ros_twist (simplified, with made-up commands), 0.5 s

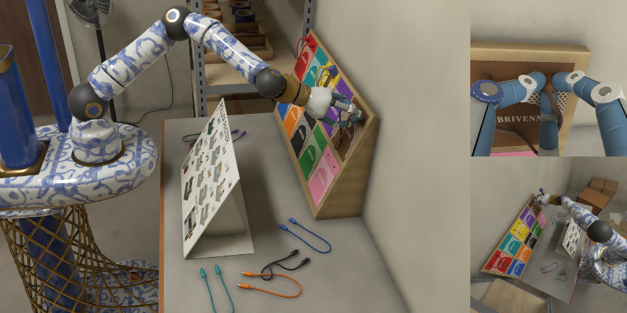R 781 -177 329, 92 -11 -39, -26 -90 -35, 6, tips 0 -12 146, 9 7 146, -9 5 145. Base. Camera 334 -1228 963, 10 81 -57, 99 -12 -1

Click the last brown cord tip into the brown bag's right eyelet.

twist: {linear: {x: 0.001, y: 0.000, z: -0.001}, angular: {x: 0.00, y: 0.00, z: 0.00}}
gripper: {position: 0.019}
thumb: {thumb_x: 0.000, thumb_y: -0.041, thumb_z: 0.014}
index: {index_x: 0.048, index_y: 0.028, index_z: 0.022}
middle: {middle_x: -0.045, middle_y: 0.025, middle_z: 0.020}
cmd_vel: {linear: {x: 0.000, y: 0.000}, angular: {z: 0.000}}
